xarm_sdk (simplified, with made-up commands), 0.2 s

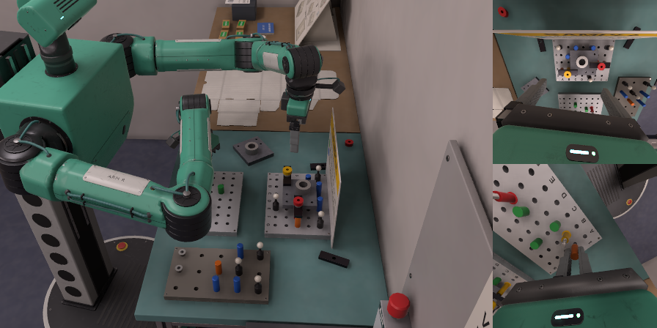R 372 77 927, 0 1 -100, -94 34 0, 14. L 651 69 1098, 0 0 -100, 0 -100 0, 110. Camera 790 -939 1886, -20 72 -66, 97 24 -3
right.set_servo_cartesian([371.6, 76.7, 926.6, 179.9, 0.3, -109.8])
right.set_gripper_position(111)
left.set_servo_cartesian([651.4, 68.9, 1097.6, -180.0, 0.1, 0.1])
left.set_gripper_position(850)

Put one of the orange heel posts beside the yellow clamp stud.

right.set_servo_cartesian([371.2, 77.1, 923.8, 179.9, 0.3, -109.8])
right.set_gripper_position(3)
left.set_servo_cartesian([651.4, 69.0, 1097.6, -180.0, 0.1, 0.1])
